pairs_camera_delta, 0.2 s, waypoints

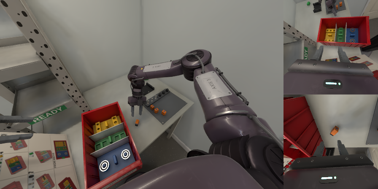R -35 130 640, -6 96 29, 89 -8 45, 45. L -387 113 322, 46 22 86, 46 77 -44, 50. Base. Head -24 45. Camera 645, 0 -70 -71

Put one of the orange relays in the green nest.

R: position x=+5 y=+6 z=+25 rotation rx=-8.1 ry=+15.2 rz=+6.7 | L: position x=+0 y=+0 z=+0 rotation rx=+0.0 ry=+0.0 rz=+0.1 | base forward=+0 left=+0 turn_left=+0.0 | head pan=+0.1 tilt=+0.0
